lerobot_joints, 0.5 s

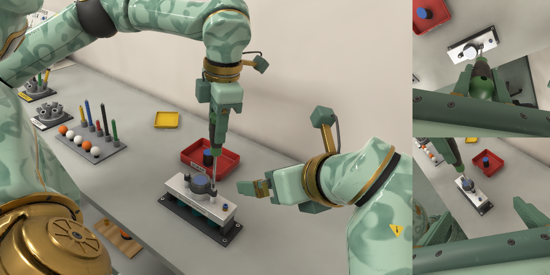R joints 50 75 -19 119 -89 88 -57, 432 -260 269, 25 71 -66, 94 -33 0, 110. L joints 126 -9 -95 68 -98 113 13, 440 -106 283, 0 1 -100, -45 -89 -1, 32. Torso joints 300. Base. Camera 80 -455 614, 57 60 -57, 75 -66 5
{"right_j1.pos": 50.3, "right_j2.pos": 74.6, "right_j3.pos": -18.8, "right_j4.pos": 119.1, "right_j5.pos": -89.4, "right_j6.pos": 88.4, "right_j7.pos": -56.6, "right_grip.pos": 100, "left_j1.pos": 126.4, "left_j2.pos": -8.8, "left_j3.pos": -95.0, "left_j4.pos": 67.9, "left_j5.pos": -98.4, "left_j6.pos": 112.8, "left_j7.pos": 12.5, "left_grip.pos": 29, "t1.pos": 300.1, "forward.pos": 0.0, "left.pos": 0.0, "turn_left.pos": 0.0}

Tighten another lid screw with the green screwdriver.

{"right_j1.pos": 50.3, "right_j2.pos": 74.6, "right_j3.pos": -18.8, "right_j4.pos": 119.1, "right_j5.pos": -89.4, "right_j6.pos": 88.4, "right_j7.pos": -56.6, "right_grip.pos": 100, "left_j1.pos": 125.2, "left_j2.pos": -9.3, "left_j3.pos": -93.5, "left_j4.pos": 67.0, "left_j5.pos": -100.9, "left_j6.pos": 114.3, "left_j7.pos": 75.9, "left_grip.pos": 20, "t1.pos": 300.1, "forward.pos": 0.0, "left.pos": 0.0, "turn_left.pos": 0.0}
